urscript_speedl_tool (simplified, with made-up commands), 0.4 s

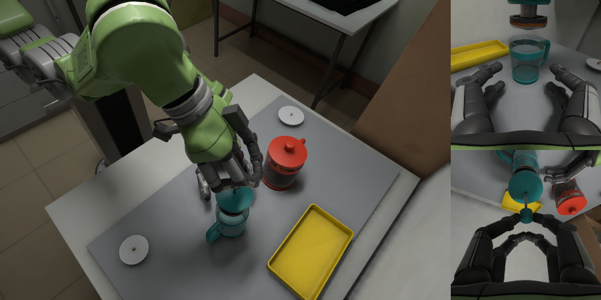R 46 357 211, 51 85 -11, 22 0 98, 15, tips 18 -14 145, 18 16 146, -18 4 145, -18 -4 145. L 25 542 273, 14 24 -96, -99 0 -14, 78, tips 18 47 146, 18 -47 147, -18 -47 146, -18 47 147. Base. Camera 600, 3 81 59, 100 -4 0

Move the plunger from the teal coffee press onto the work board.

right: speedl(in_tool([0.004, 0.016, -0.004, 0.00, 0.00, 0.00]), a=5)
right: rq_move(255)
right: set_thumb([0.000, 0.000, 0.000])
right: set_index([0.000, 0.000, 0.000])
right: set_middle([0.000, 0.000, 0.000])
right: set_ring([0.000, 0.000, 0.000])
left: speedl(in_tool([-0.003, -0.002, -0.088, -0.02, 0.00, 0.01]), a=5)
left: rq_move(141)
left: set_thumb([0.000, -0.032, 0.000])
left: set_index([0.000, 0.031, 0.000])
left: set_middle([0.000, 0.032, 0.000])
left: set_ring([0.000, -0.032, 0.000])
set_base([0.000, 0.000, 0.000])
